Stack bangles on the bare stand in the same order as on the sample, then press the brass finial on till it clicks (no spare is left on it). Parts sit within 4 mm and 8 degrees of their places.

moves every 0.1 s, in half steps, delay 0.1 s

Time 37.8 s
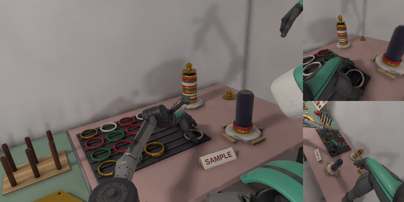C524 R612538429501600499418501558096t515488623i521606624m504606625r487607622l472604602e681557419 L527622440557582503492509401072t517493625i524403626m504409625r490460566l479461559e474596334

Lt501492500m500505500
Lt501492500m500505500
Lt501491500
Lt500492500
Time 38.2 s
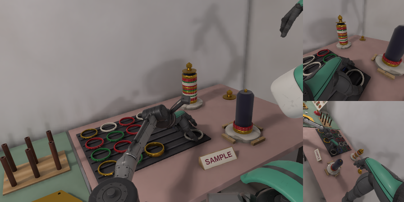C524 R612538429501600499418501558096t515488623i521606624m504606625r487607622l472604602e681557419 L527622440557582503492509401066t518487626i524403626m504411626r490460566l479461559e474596334

Lt499493500
Lt499495500m500506499
hold
hold
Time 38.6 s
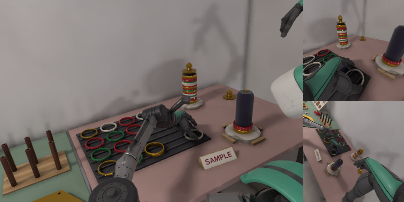C524 R612538429501600499418501558096t515488623i521606624m504606625r487607622l472604602e681557419 L527621440557582503492509401064t519486626i524403626m503411626r490460566l479461559e474596334

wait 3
L500502500
hold
hold
L501484498
L502464499
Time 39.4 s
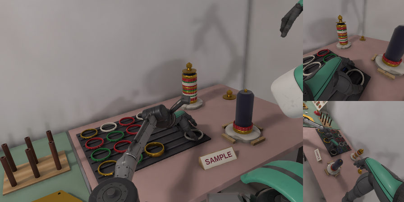C524 R612538429501600499418501558096t515488623i521606624m504606625r487607622l472604602e681557419 L527621440557582503492509401065t519486626i524403626m503411625r490460566l479461559e474596334

L508436500500498500500
L515416500
L523406500500496500500e505462514
L533404501500494500500
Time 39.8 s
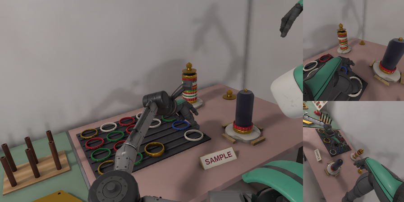C524 R612538429501600499418501558096t515488623i521606624m504606625r487607622l472604602e681557419 L530605440557582504494509401057t518482626i524403626m503416625r490460566l479461559e475590336

L545408502500492500500
L556414501500492500500
L566422501501494498500
L574430501501494498500e522452535
